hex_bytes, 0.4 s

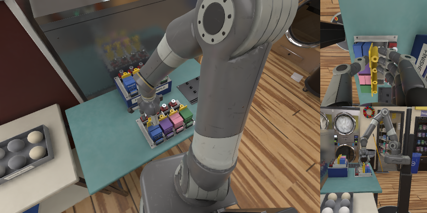R -47 698 398, 1 100 -3, -45 3 89, 23, tips 0 -24 176, 30 20 177, 0 23 179, -30 20 177. Base. Head -14 56. Camera 1704, 0 83 56, 100 0 0

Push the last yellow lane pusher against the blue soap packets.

7FE7F28257FC80081CF20800800800800800800800800800800800800800800800800800
